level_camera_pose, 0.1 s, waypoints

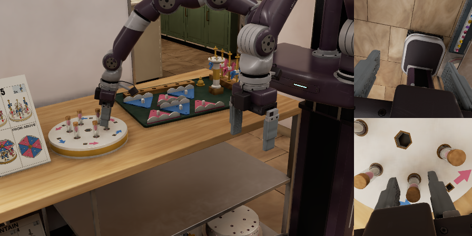R -270 590 1356, -21 98 -1, -2 0 100, 44. L 164 423 860, 0 100 0, -58 0 81, 94. Base. Camera 1466, -1 40 92, 100 2 0
R432648589479598499498500600044 L541606465500600500442500581094 B500500500

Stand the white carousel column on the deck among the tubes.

R432647589480598500498500600044
